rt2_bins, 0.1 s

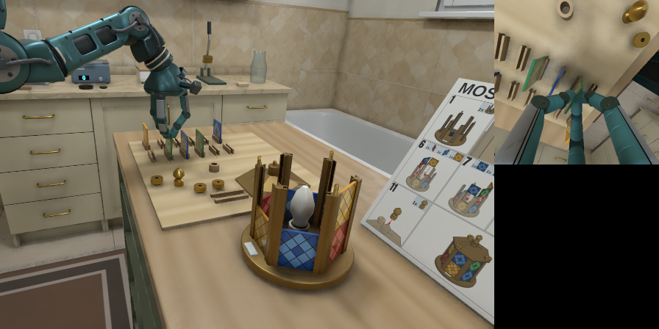R 413 18 76, 0 0 -100, -94 35 0, 1, tips 0 -11 153, 6 4 152, -6 4 151. Base. Camera -6 -637 324, 68 63 -39, 70 -71 7

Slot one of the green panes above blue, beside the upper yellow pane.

0 126 119 143 127 128 118 255 128 128 128 128 128 128 128 128 128 128 128 128
